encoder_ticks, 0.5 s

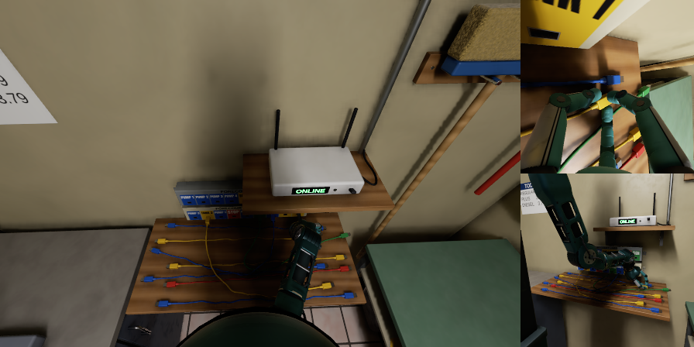R joints 24 14 74 21 -53 75, 543 -236 911, 35 -59 -73, -56 -75 34, 15, tips 0 -19 152, 7 4 153, -17 10 152. Torso joints 834. Base. Camera 109 -2 1733, 68 -2 -73, -3 -100 0
2323,2205,2885,2289,1443,2896,15,0,-19,152,7,4,153,-17,10,152,834,0,0,2048

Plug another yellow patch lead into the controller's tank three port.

2324,2202,2904,2285,1425,2903,0,0,-15,151,0,0,149,-10,6,149,833,0,0,2048
